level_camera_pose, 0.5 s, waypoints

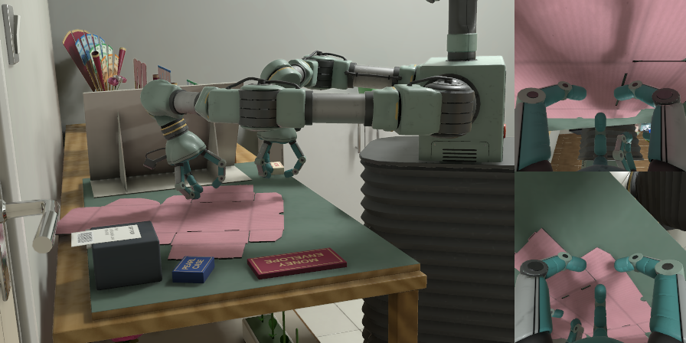R 28 375 1554, -9 100 3, 38 6 -92, 44, tips 0 -30 133, 26 15 133, -26 15 132. L -137 387 1466, 37 93 -1, -43 19 88, 44, tips 0 30 133, 26 -15 133, -26 -15 133. Base. Camera 439, -1 23 97, 100 4 0
R507594639491600503538506408044t500500500i500500500m500500500 L466597616537593499457519588044t500500500i500500500m500500500 B500500500

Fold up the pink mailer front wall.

R507599615488599501546506411044t500499500i500500499 L466597617537593498457519588045t500501500 B500501500
